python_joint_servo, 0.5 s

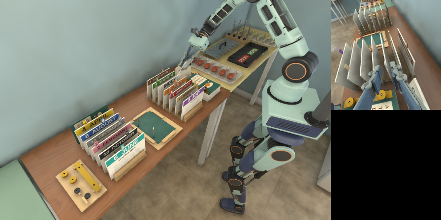R joints 24 44 -16 95 62 78 40, 543 -105 175, 29 73 -61, 93 -37 0, 24. Torso joints 430. Base. Camera 317 851 744, 24 -68 -69, -94 -35 2
arm.servo_j([0.427, 0.759, -0.273, 1.651, 1.086, 1.364, 0.696])
arm.gripper.move(0.024)
torso.move(0.430)
base.move(0.000, 0.000, 0.000)

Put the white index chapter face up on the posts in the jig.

arm.servo_j([0.418, 0.776, -0.262, 1.660, 1.099, 1.338, 0.680])
